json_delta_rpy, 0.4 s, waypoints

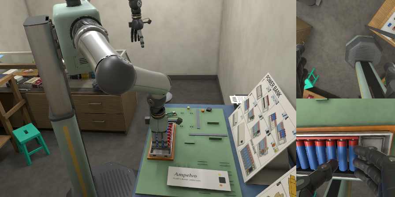R 282 -368 54, 8 10 -99, -43 -89 -12, 23, tips 0 -21 145, 23 22 147, 0 20 147, -23 22 147. L 414 298 302, 0 0 -100, 0 -100 0, 126, tips 0 76 145, 23 -74 147, 0 -74 147, -23 -74 147. Base. Camera 0 -1123 735, 26 83 -50, 94 -34 -7

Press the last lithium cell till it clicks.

{"right": {"position": {"x": -0.4, "y": 7.9, "z": -5.7}, "rotation": {"roll": 4.5, "pitch": -0.5, "yaw": -2.6}, "thumb": {"thumb_x": 0.0, "thumb_y": -0.4, "thumb_z": -0.1}, "index": {"index_x": 0.0, "index_y": -1.4, "index_z": -0.2}, "middle": {"middle_x": 0.0, "middle_y": 0.3, "middle_z": 0.0}, "ring": {"ring_x": 0.0, "ring_y": -0.9, "ring_z": -0.4}}, "left": {"position": {"x": -0.1, "y": 0.1, "z": 0.1}}, "base": {"forward": -0.1, "left": 0.0, "turn_left": 0.0}}
